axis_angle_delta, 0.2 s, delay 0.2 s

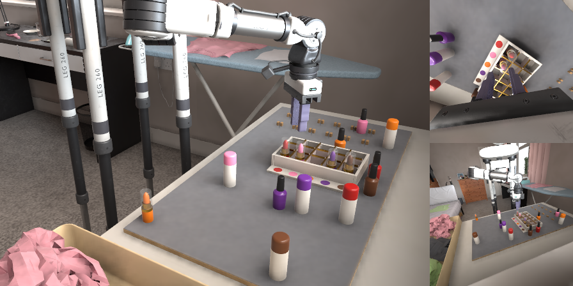R 647 128 149, 0 1 -100, -89 45 1, 32. Base. Camera 1224 -638 540, -69 59 -43, 65 76 0

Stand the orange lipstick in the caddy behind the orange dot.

position: -1.5 -9.2 0.9; rotation: 0.11 0.81 -0.58 0.1; gripper: 4.4
base: 0.0 0.0 0.0
